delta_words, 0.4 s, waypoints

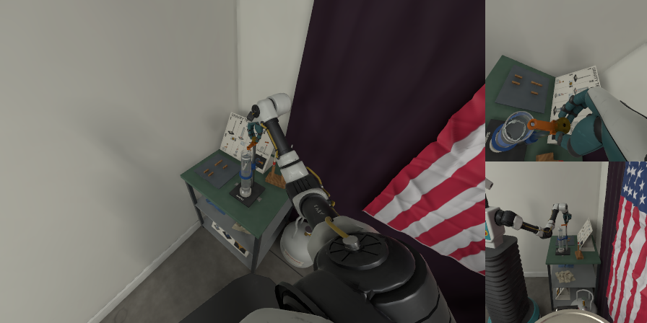R 58 431 640, 0 100 0, -51 0 86, 19, tips 15 30 124, 25 64 125, 6 64 125, -10 41 60, -21 40 54. Base. Head -33 42. Camera 799, 0 67 74, 100 0 0

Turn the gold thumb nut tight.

R right 0 cw 47 close 15t502518494i498491497m500489496r500501497l500501498 B500500500
